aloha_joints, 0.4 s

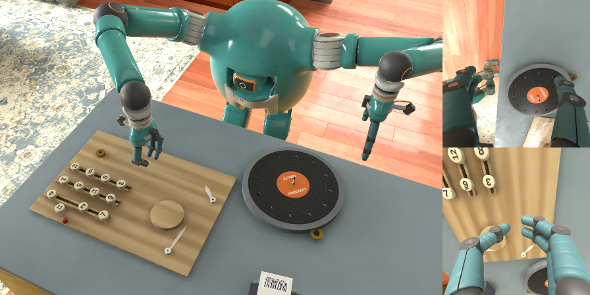R joints 144 62 -112 83 -59 80 52, 575 -194 123, 0 0 -100, -98 18 0, 17, tips 0 -18 143, 12 16 145, -12 16 145. L joints 138 112 -84 119 -65 105 39, 370 382 185, 0 0 -100, 100 -2 0, 126, tips 0 75 145, 12 -74 147, -12 -74 146. Torso joints 372. Base. Camera 1198 208 986, -63 -19 -75, -29 96 0
[2.402, 1.954, -1.460, 2.082, -1.129, 1.839, 0.672, 1.00, 0.000, 0.075, 0.145, 0.012, -0.074, 0.147, -0.012, -0.074, 0.146, 2.522, 1.082, -1.954, 1.455, -1.030, 1.405, 0.909, 0.13, 0.000, -0.018, 0.143, 0.012, 0.016, 0.145, -0.012, 0.016, 0.145, 0.372, 0.000, 0.000, 0.000]

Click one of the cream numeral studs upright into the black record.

[2.402, 1.954, -1.460, 2.081, -1.129, 1.839, 0.672, 1.00, 0.000, 0.075, 0.145, 0.012, -0.073, 0.146, -0.012, -0.074, 0.146, 2.426, 1.108, -1.948, 1.269, -1.063, 1.437, 0.669, 0.23, 0.000, -0.024, 0.146, 0.012, 0.023, 0.147, -0.012, 0.023, 0.147, 0.372, 0.000, 0.000, 0.000]
